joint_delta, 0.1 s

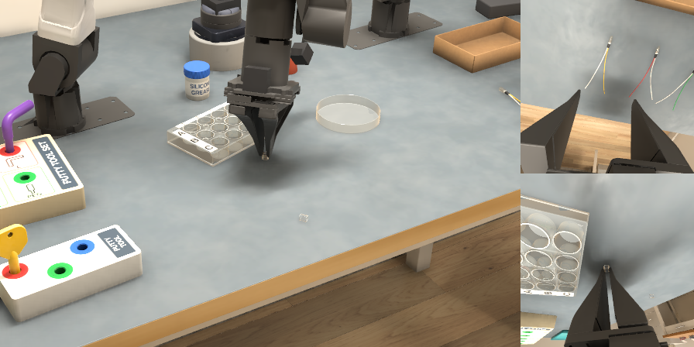R joints 41 9 118 53 108 91, 288 -116 817, 20 -23 -95, 76 65 1, 7. L joints 1 26 75 81 90 -1, 398 295 912, -3 -1 -100, 4 100 -1, 75. Camera 1064 -676 1386, -69 49 -54, 57 82 2

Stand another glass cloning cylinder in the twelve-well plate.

R500500500502500495499
